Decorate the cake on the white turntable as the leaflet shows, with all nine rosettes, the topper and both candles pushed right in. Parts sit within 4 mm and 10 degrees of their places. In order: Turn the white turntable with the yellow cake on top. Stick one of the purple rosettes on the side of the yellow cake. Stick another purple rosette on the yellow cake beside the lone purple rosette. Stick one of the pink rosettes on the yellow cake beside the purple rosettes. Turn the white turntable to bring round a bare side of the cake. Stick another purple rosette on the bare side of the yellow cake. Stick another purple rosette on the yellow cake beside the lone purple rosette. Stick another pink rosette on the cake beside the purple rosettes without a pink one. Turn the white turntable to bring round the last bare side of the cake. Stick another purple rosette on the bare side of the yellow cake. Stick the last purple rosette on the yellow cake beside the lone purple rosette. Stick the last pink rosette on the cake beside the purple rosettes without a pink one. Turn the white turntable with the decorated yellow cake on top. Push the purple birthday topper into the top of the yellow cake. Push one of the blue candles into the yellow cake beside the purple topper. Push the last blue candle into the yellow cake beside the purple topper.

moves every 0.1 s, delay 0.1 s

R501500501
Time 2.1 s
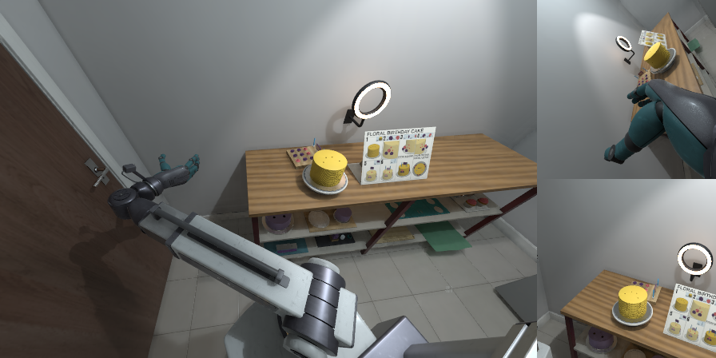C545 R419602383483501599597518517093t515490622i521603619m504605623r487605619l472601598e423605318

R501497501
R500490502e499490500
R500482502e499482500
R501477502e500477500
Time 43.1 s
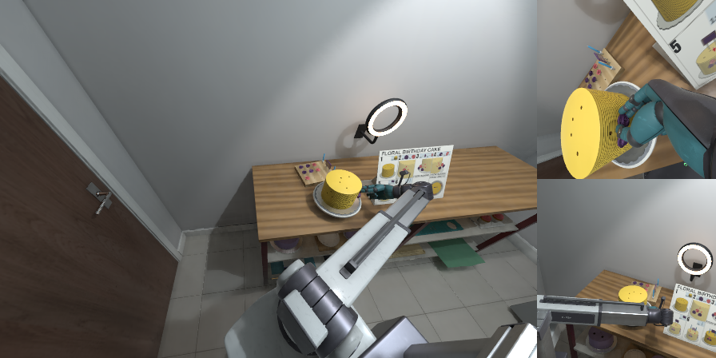C545 R616667397403522507520566572019t514528622i524561623m506565623r492529565l483531558e639638356

Rl501500500
hold
hold
hold
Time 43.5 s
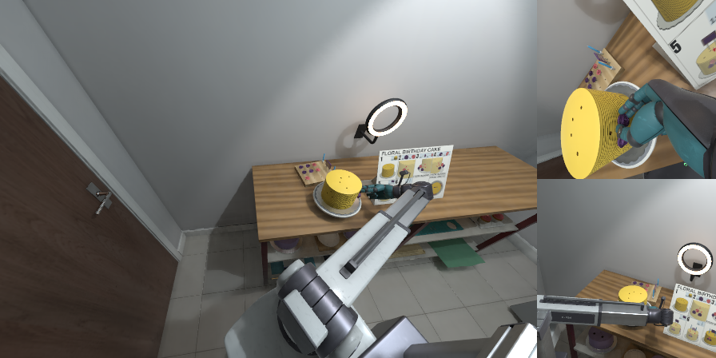C545 R616667397403522507520566572019t514529622i524560622m506565623r492529565l483531557e639638356

hold
Rt501506499i499499500m500496499r500500499
Rt500501500i500499500m500499500r500500499l500501500
R498500500t500499500i500501500m500501500r499500500l499500500
Rr499500500l500499500
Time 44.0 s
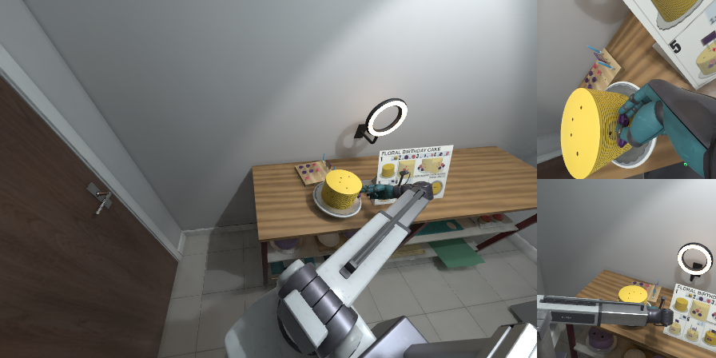C545 R616667397403522507520566572020t514528622i524561622m506565623r492529565l483531557e639638356

Rt500499500i500501500m500501500r500500501l501500500
R498499501t500499500i500502500m500501500r501500500l501500500
Rt500498500i500502500m500502500
Rt500497500
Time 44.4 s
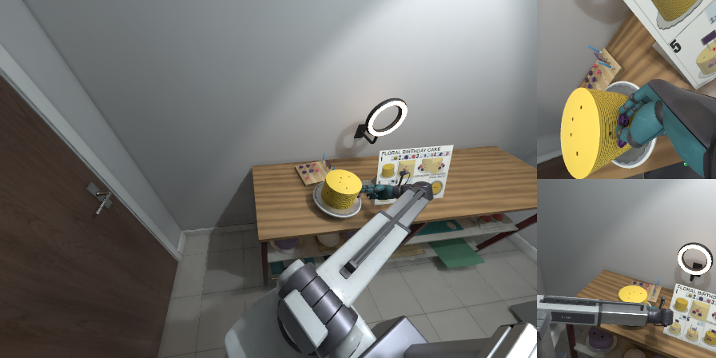C545 R616667397403522507520566572022t514527622i524562622m506567623r492529565l483531557e638638356

hold
hold
Rt501498500
hold
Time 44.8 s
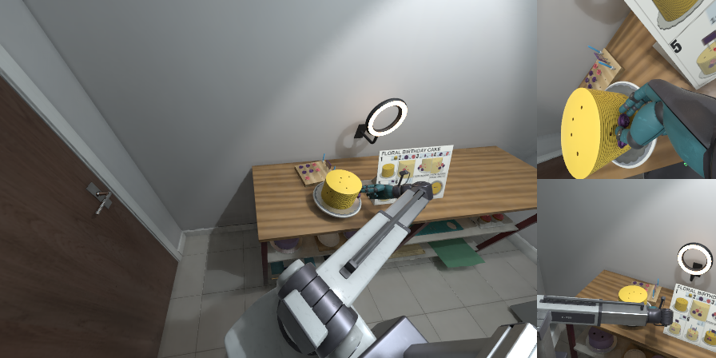C545 R616667397403522507520566572026t513525622i524564622m506568623r493529565l483531557e638638356

hold
Rt501499500
hold
R501500500t501497500i500504500m500503500r499500501l500500502
R508500498t502495501i500507501m500505500r499501507l500499505
R513496499500499498500t501498501i500507501r499501506l500501508
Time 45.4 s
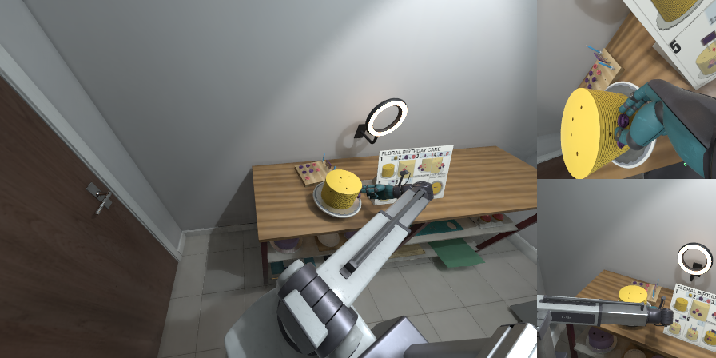C545 R617667396403522507520566572032t515522622i524567623m506571623r492529567l483530559e640638356

R514486505502496492500i500505500l500501505
R509476516504493487500t500502500r500501503l500502508
R500466530504492484500r500501503
R489463541505491482500r500501503l500501506
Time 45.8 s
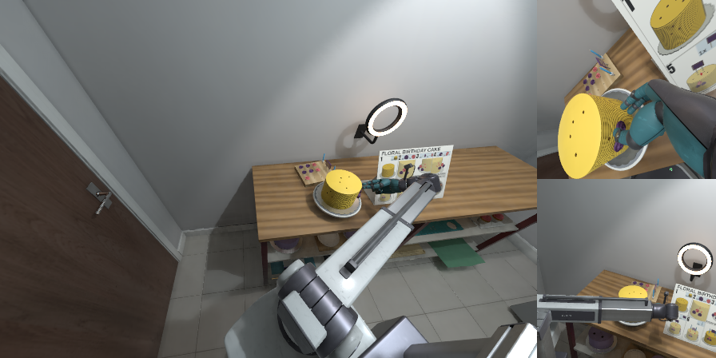C545 R622661400406534501523561576036t515522622i524572623m506573623r492531573l482531566e643631359

R479467549506490481500m501500500r499501503l500501502
R472478552506489480500l500501502
R467490553507488477500r500500502
R465502550507488476500i499501500
